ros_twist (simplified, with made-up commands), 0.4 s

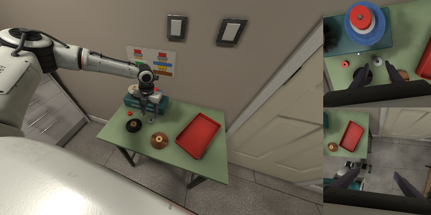R 320 -312 374, 0 0 -100, 0 -100 0, 128. L 478 238 64, 0 0 -100, 6 -100 0, 61. Base. Head 22 48. Camera 143 30 547, 62 25 -74, 38 -93 0

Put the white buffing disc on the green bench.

right_twist: {linear: {x: 0.000, y: 0.000, z: 0.000}, angular: {x: 0.00, y: 0.00, z: 0.00}}
right_gripper: {position: 0.128}
left_twist: {linear: {x: 0.042, y: 0.062, z: 0.211}, angular: {x: 0.00, y: 0.00, z: 0.00}}
left_gripper: {position: 0.061}
cmd_vel: {linear: {x: 0.000, y: 0.000}, angular: {z: 0.000}}
head: {pan: 0.00, tilt: 0.00}
